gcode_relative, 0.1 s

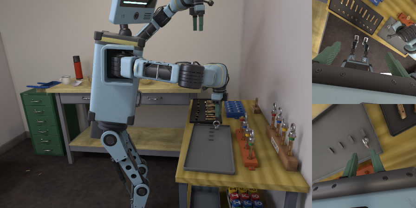R 498 -214 102, 0 0 -100, 57 82 0, 32. L 453 26 536, 1 0 -100, 0 -100 0, 110. Base. Camera 71 -1334 558, 8 95 -31, 99 -10 -6

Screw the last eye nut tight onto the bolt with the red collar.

T1 G91 G1 X-0.8 Y3.0 Z-1.3 A0.0 B0.0 C4.9 S31.8
